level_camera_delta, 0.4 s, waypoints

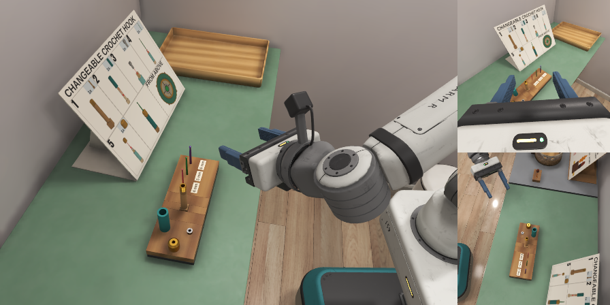R 50 432 425, -48 47 73, 83 -2 56, 70. Camera 1590, 4 73 68, 100 -5 0

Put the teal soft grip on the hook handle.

R423627507477466475500
